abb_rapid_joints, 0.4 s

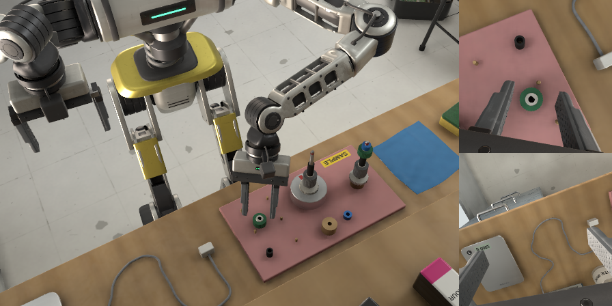R joints 129 55 -96 106 -61 108 -126, 368 -246 338, 0 0 -100, 0 100 0, 110. L joints 84 34 -99 110 -123 62 55, 474 50 67, 42 -24 -88, -50 -86 0, 47. Torso joints 380. Base. Camera 992 -152 970, -59 17 -79, 35 94 -6
T_ROB_R: MoveAbsJ [128.8,55.4,-96.4,106.2,-61.1,108.0,-125.7], vmax, fine, tool0;
T_ROB_R: g_MoveTo 110.0;
T_ROB_L: MoveAbsJ [84.1,33.9,-99.4,110.1,-122.8,61.6,55.3], vmax, fine, tool0;
T_ROB_L: g_MoveTo 46.7;
Set_torso [380.0];
Set_base [0.0,0.0,0.0];

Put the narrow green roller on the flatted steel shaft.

T_ROB_L: MoveAbsJ [83.2,34.0,-99.8,109.8,-124.0,61.0,55.6], vmax, fine, tool0;
Set_base [-0.1,-0.1,0.0];
